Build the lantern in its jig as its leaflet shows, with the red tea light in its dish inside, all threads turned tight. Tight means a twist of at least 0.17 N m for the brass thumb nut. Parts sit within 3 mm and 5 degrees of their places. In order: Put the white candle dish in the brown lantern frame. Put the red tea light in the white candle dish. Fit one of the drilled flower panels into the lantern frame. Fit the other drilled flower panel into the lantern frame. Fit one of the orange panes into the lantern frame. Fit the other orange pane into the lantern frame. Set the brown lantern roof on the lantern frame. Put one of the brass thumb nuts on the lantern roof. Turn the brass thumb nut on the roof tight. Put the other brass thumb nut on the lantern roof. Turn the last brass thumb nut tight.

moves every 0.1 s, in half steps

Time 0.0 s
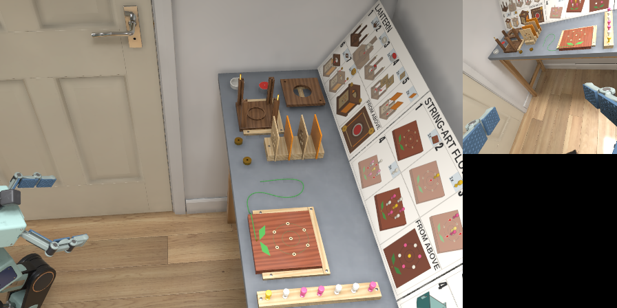C549 R423700392559561553557516419138e298643375

hold
R500496500
R500488500e500488500
R500476500e500472500
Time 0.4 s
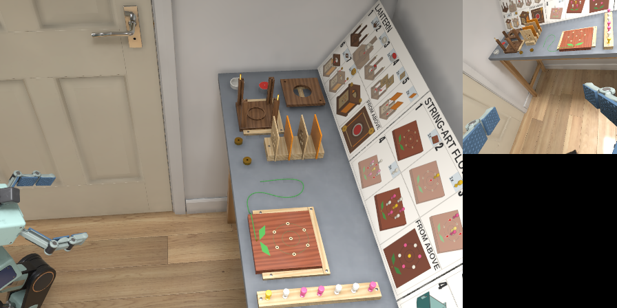C549 R423698392559561553556516419138e298642375

R500464500e500462500
R500452500e499458503
R500446500e499458503
R500452500e500458500
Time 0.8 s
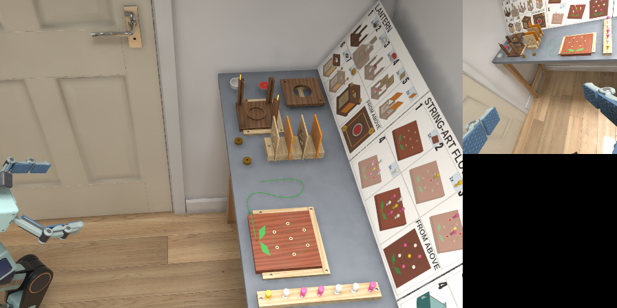C549 R423688392559561553556517419138e298633375

R500460500e500458500
R500462500e500458500
R500460500e500460500
R500458500e500460500
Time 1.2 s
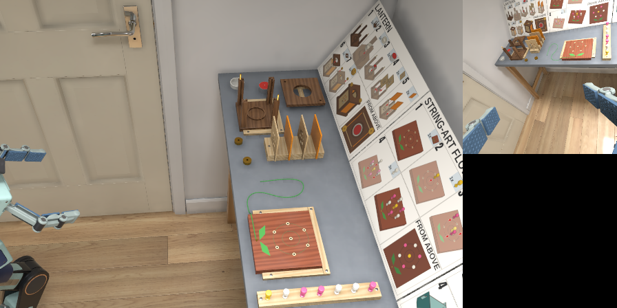C549 R423679392559561553556517419138e298624375

R500458500e499460498
R500460500e501460497
R500458500e500458500
R500460500e500458500
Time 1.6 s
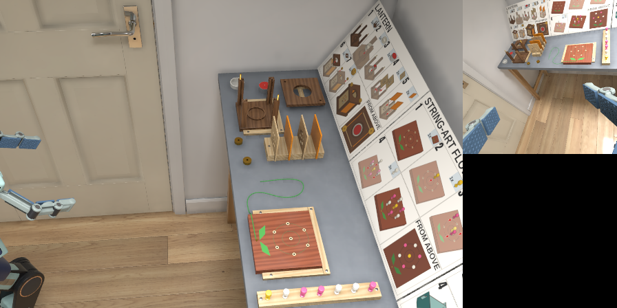C549 R423670392559561553556517419138e298615375

R500458500e500456500
R500458500e500458500
R500462500e502458499
R500472500e502458495
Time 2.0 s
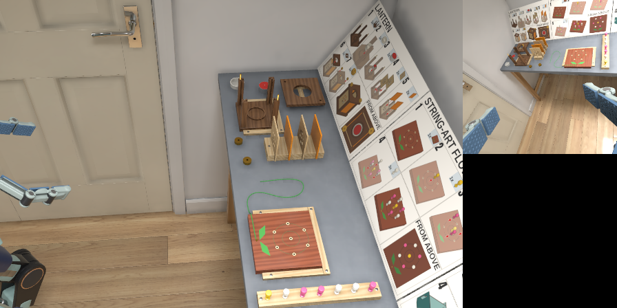C549 R423661392559561553557516419138e298606375

R500486500e502474495
R500496500
hold
hold
hold
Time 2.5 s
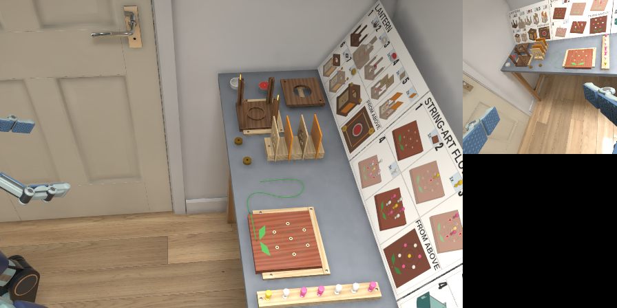C549 R423660392559561553557516419138e298602375

hold
hold
Re494510481
hold
hold
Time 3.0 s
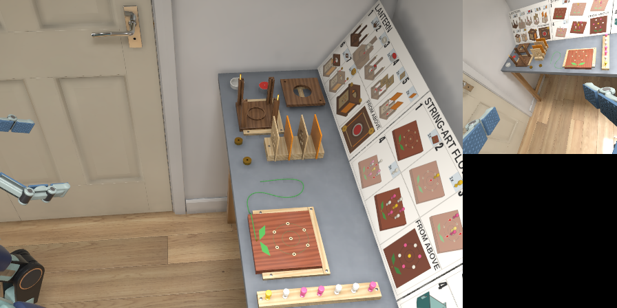C549 R423660392559561554557517419138e297604372

hold
hold
B505499500
B514497500
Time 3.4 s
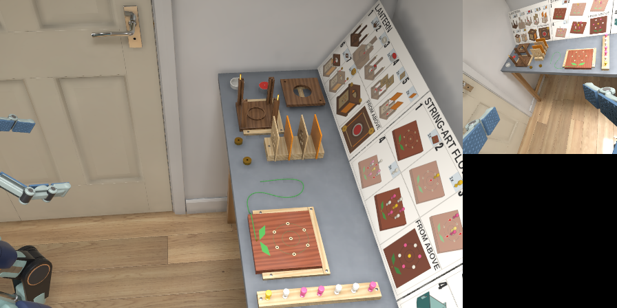C549 R423660392559561554557517419138e298604373

B525494500
B535492500
B545490500
B553488500
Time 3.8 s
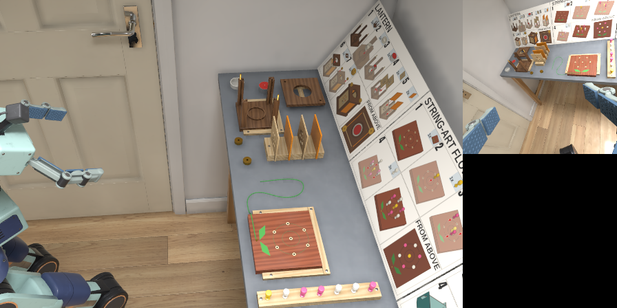C549 R438660402559561554556516419138e310604380

B558487500
B562486500
B565486500
B566486501
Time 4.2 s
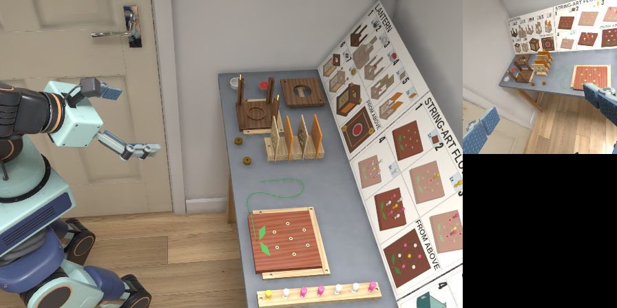C549 R459660415559561553556517419138e333604395

B563486501
B561486500
B556487500
B549489500
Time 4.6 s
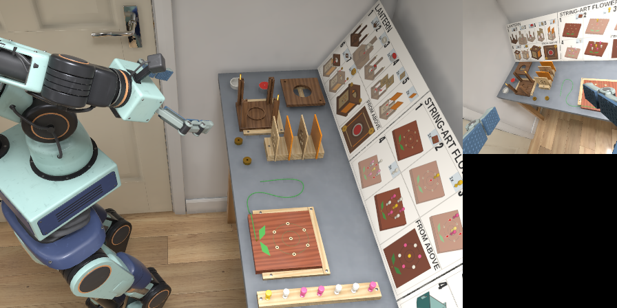C549 R482660430559561553557517419138e356604410

B540491500
B532493500
B522495500
B511498500
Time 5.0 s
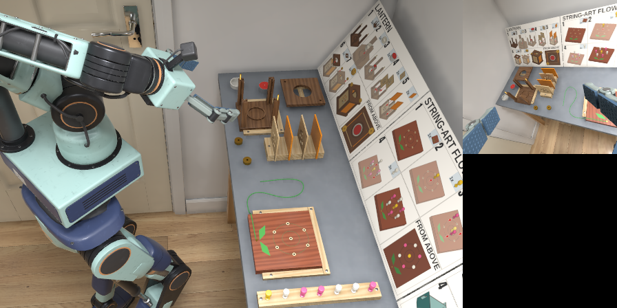C549 R495660439559561553557517419138e368604418

hold
hold
hold
hold
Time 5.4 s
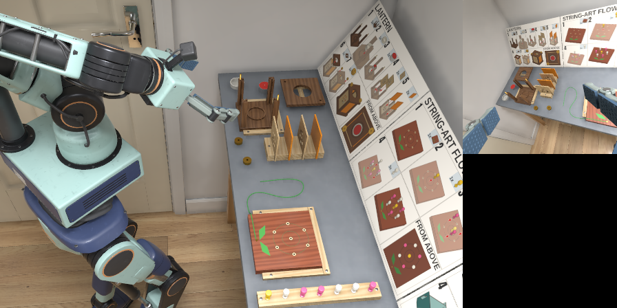C549 R495660439559561554557517419138e369604419

hold
hold
Re495510482
Re489526456
Re487538439
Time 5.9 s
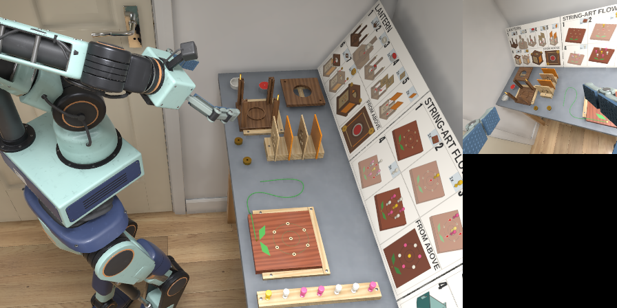C549 R495660439559561554557516419138e367606414

Re490544435
Re495544437
Re498546437
R503500501500500500460e502544442
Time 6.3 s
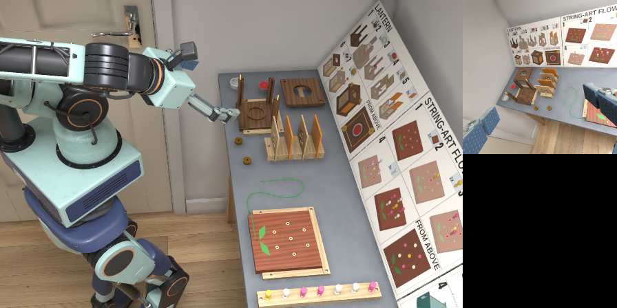C549 R495660439559561554557516419138e366616400

R507506508496500502460e511522462
R510510518493498504460e519488489
R519520540486496508460e542452509
R532532555480496513460e568422524
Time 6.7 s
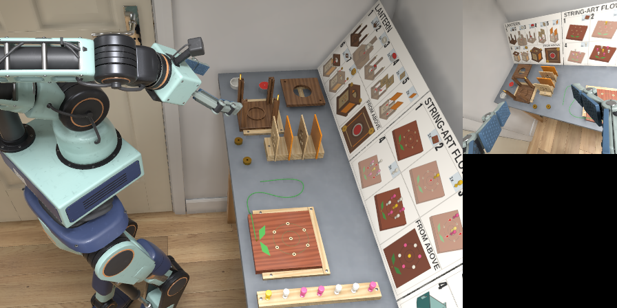C549 R497663443556565551557514419102e371614396

R544544576475494516466
R549552594470490516500
R548556604469488515500
R544556606473488513500e626424589
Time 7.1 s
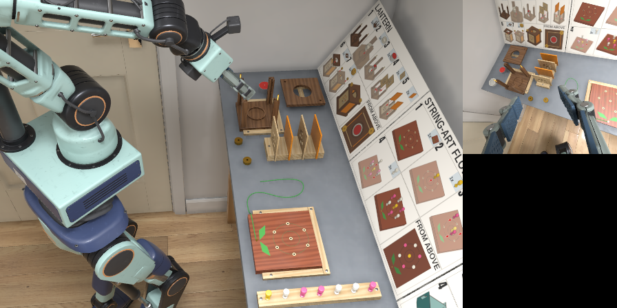C549 R507674461543581539561505421068e396592410

R540558610478486510500e624442594
R536558612481484506500e613460602
R529558612481484506500e600474612
R524560610482486505500
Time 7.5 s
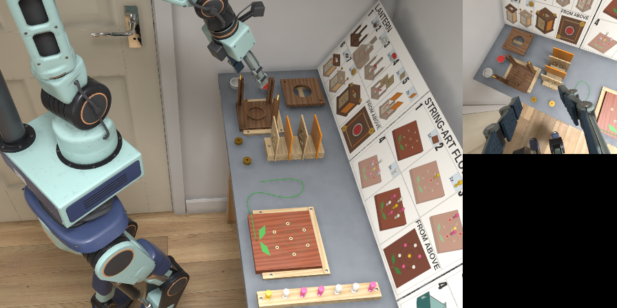C549 R515687485533590528570497428068e421583432

R518564613487484505500
R512566614489482504500
R507566613490484503500
R501566611493484504500
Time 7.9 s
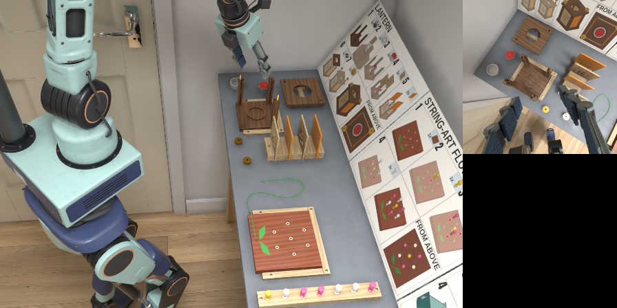C549 R518701509526594521578493438068e437585459

R497570611494484506500
R492570607495484507500
R484570604495484507500
R481574606497484506500
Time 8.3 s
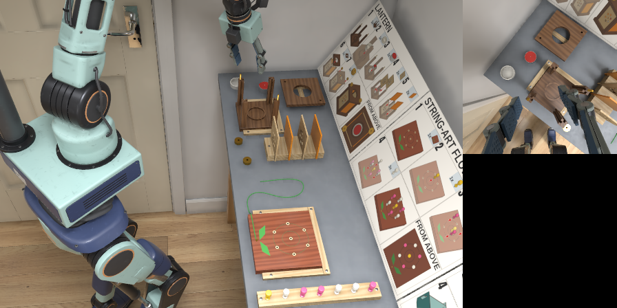C549 R516717532517597518585495448068e447595481

R476574602499486507500
R474574599499486507500
R477570588499486507500
R485562568498490505500
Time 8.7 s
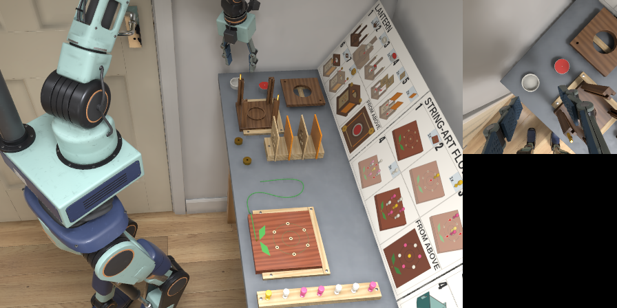C549 R511733553510598517590499457068e453608498

R493548541502494504500
R499532519503498501500
R503514505
R501504502
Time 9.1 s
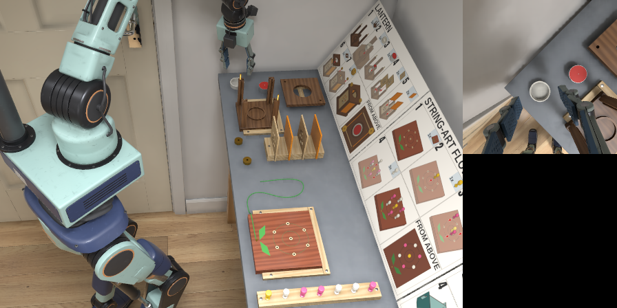C549 R510741559508598517591500459068e455614503

hold
hold
hold
hold
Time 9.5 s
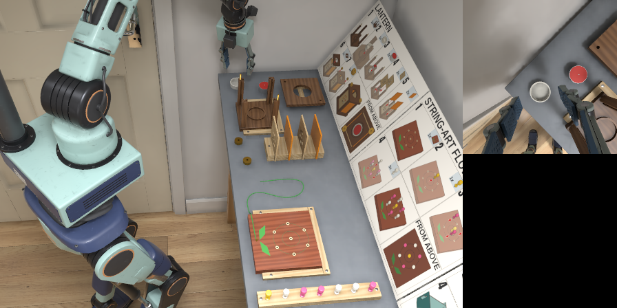C549 R510741559508598518591500459068e456614503

R500514500
R500530500
R499550503501500502500
R500560504
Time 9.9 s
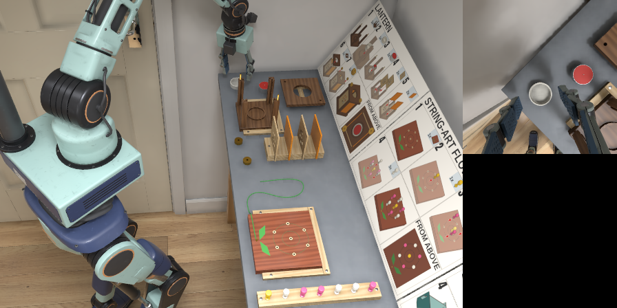C549 R510747559507598518591501459068e458617505

R502554504501500502500
R502532504
R499514503500500500500
R500504500
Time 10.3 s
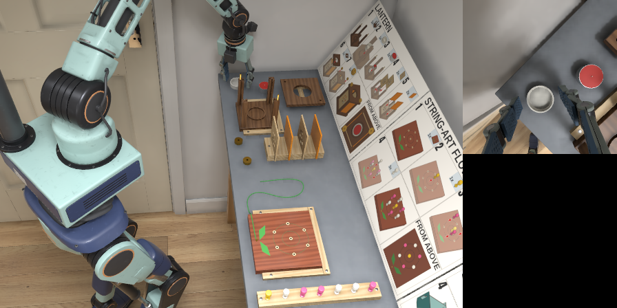C549 R510755560507598518591502459068e461622507

hold
hold
R500500500500500500475
hold
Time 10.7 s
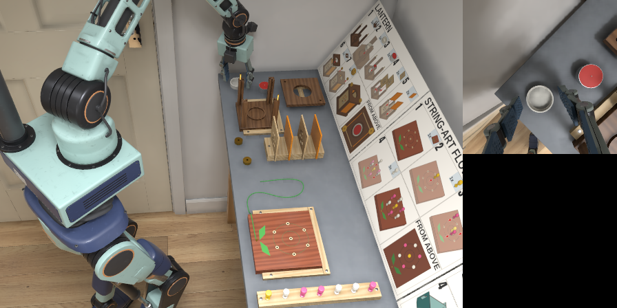C549 R510755560507598518591501459063e461622507

hold
hold
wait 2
R500498500500500500497
R500490500
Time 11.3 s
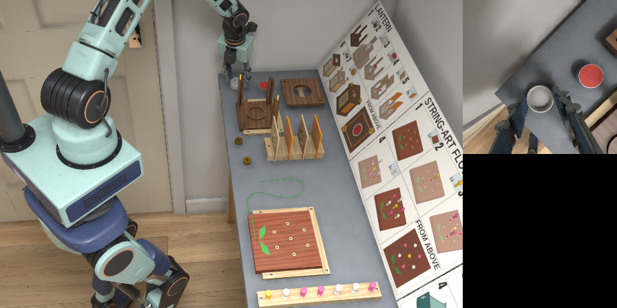C549 R510755560507598518591502459045e461622507

R500476500
R500452500
R500430500
R504412491500496500500
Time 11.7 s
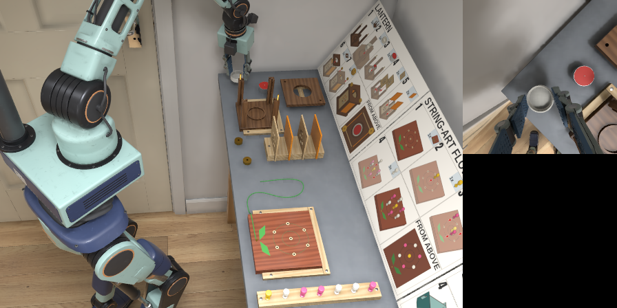C549 R510746560507598518591501459045e457617504

R508404477500492500500e488446454
R517408456498484501500
R527418437498474501500
R534436420498468501500
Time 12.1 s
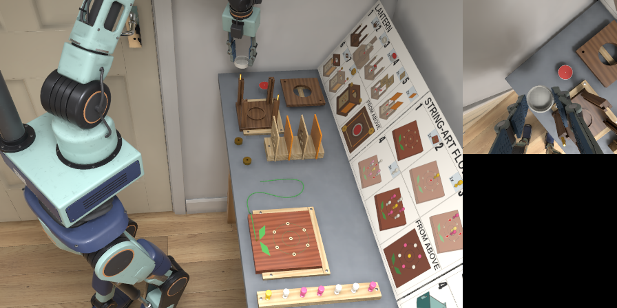C549 R514726551505598519595501470045e456605492

R534456408501464502500
R538480402501460502500
R539506404498462501500
R534544420498468501500
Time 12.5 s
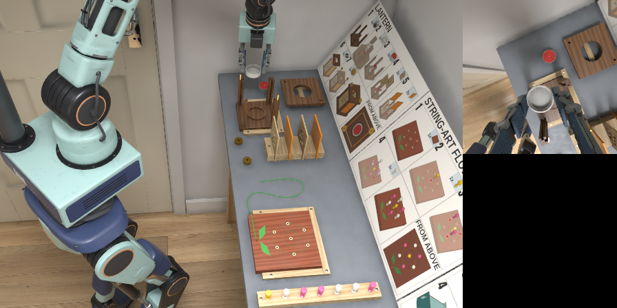C549 R522721531499598520600501498045e462600479

R522574445500476500500
R512584468500486500500
R504574486
R500554496
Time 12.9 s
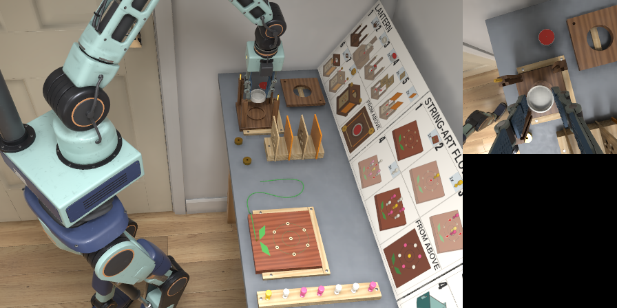C549 R525737523497598520600501510045e472606479

R499532498
R500514500
hold
hold
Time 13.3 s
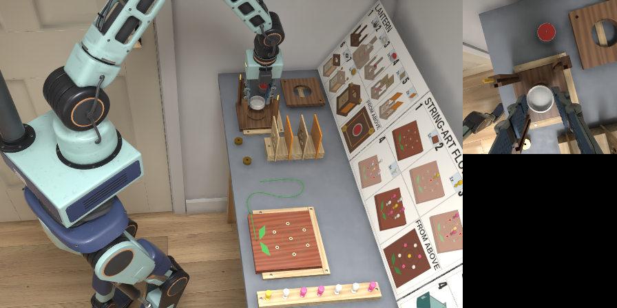C549 R525741523497598520600501510045e474608480

hold
R500514500
R500528500
R501536502
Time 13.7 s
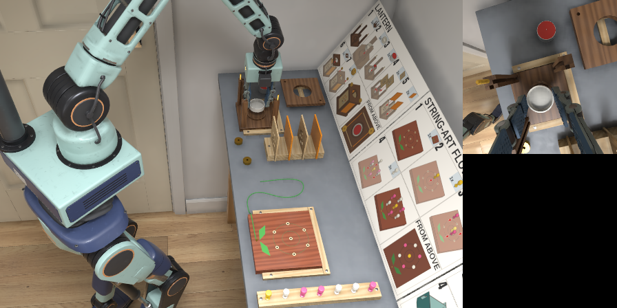C549 R525744523497598520600501509045e476610480

R500538500
R500532500
R500522500
hold
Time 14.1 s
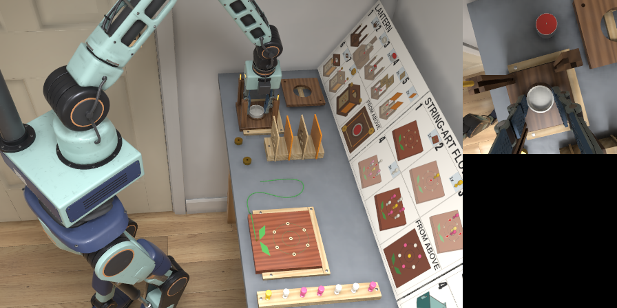C549 R525751523497598520600501509045e479614482

hold
hold
R500500500500500500510
hold
hold
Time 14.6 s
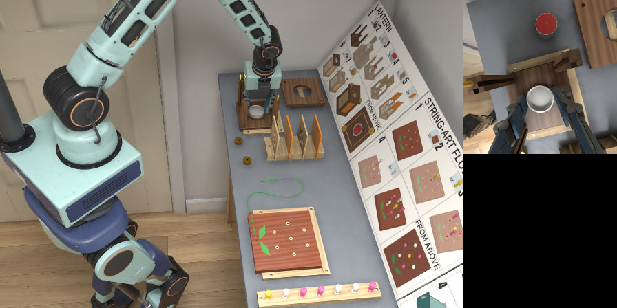C549 R525751523497598520600501509052e479614482

hold
R500498500
R500488500
R500472500
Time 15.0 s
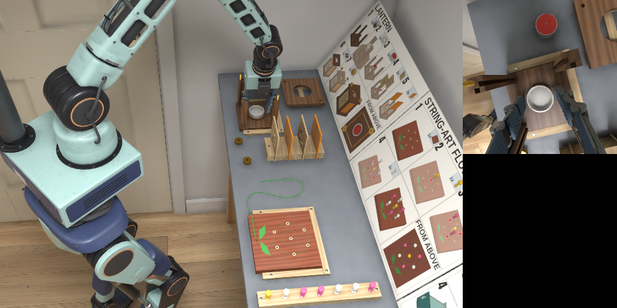C549 R525750523497598520600501509056e478613482

R500444500
R498416501500498500500
R499392503497492499500
R500388512495480498500e454458479
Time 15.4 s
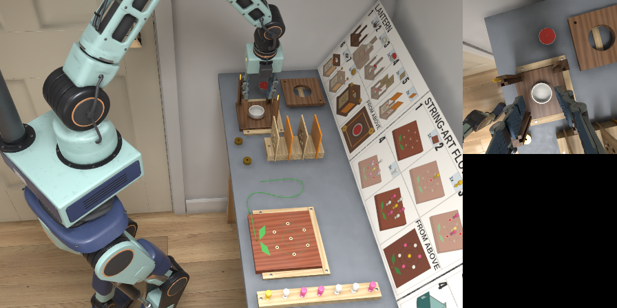C549 R525733523497598520599501512056e470605479

R502422524490458494500
R503466535484438491500
R501496540481430490500
R501504543482428487500
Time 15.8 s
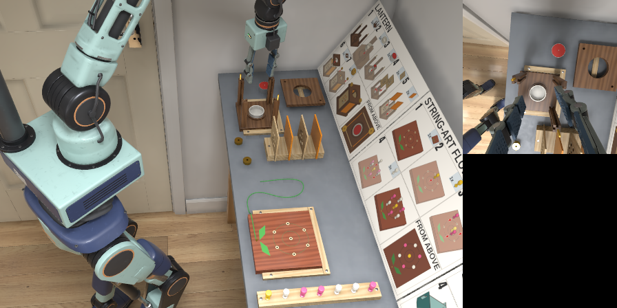C549 R525723530497600509586498551056e467604481

R500508541485428485500
R501508543487428484500
R502508542489428483500
R502508542492428481500
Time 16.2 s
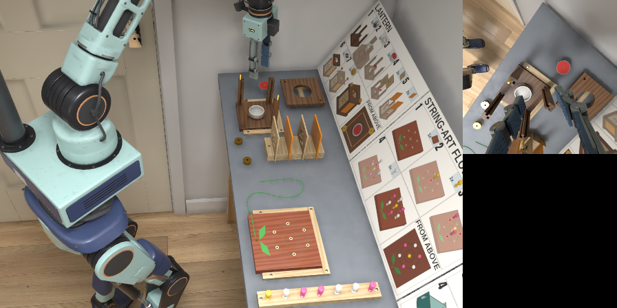C549 R525724539507600499546497589056e466608488

R501508540494428481500
R501508543496428480500
R504514545497428479500
R505526543500432479500
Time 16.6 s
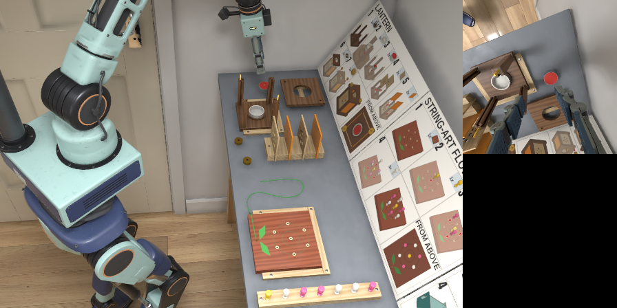C549 R526727548522598504493498600056e464608491

R509548534501448486500
R513564525500466491500
R512556514500484496500
R508538507
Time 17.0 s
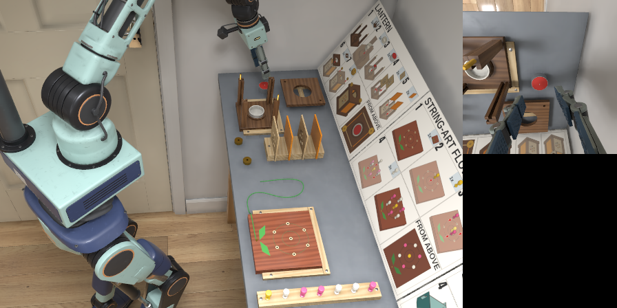C549 R528737553527596510465500594056e467614494

R505514502
R502506499
R500500500
hold
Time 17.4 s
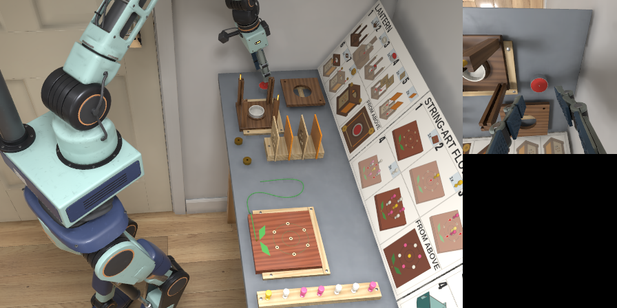C549 R529740554527596511465500594056e468615495

hold
hold
R503512501
R506528503
R511548503
